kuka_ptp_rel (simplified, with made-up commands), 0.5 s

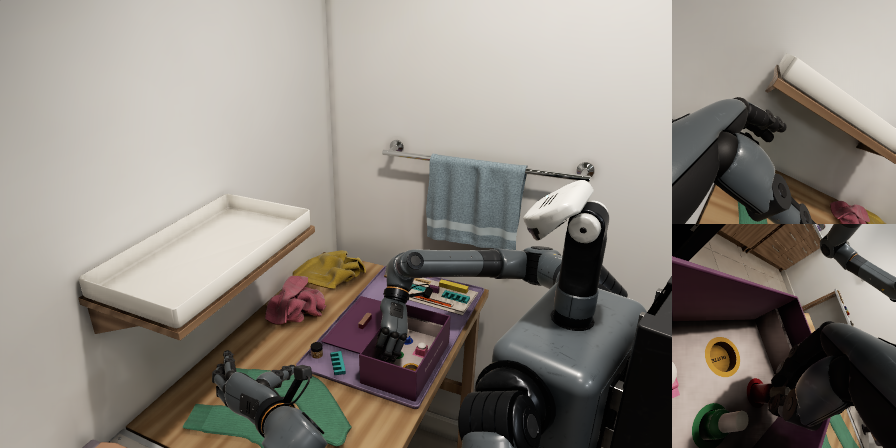R joints 47 55 -45 108 113 -73 -89, 491 -57 61, 19 33 -93, -69 72 12, 6, tips 17 35 124, 25 58 124, 6 56 125, -13 42 58. L joints -28 48 46 124 -83 43 -133, 457 359 311, 57 -77 -28, -81 -57 -10, 96, tips 17 13 122, 29 -106 123, 6 -107 125, -18 -107 121. Torso joints 558. Base. Camera -204 837 974, 62 -65 -43, -74 -67 -4

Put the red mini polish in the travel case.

R: PTP_REL {A1 -0.36, A2 1.36, A3 -2.14, A4 5.38, A5 -6.92, A6 3.28, A7 2.20}
R: GRIP(0.0)
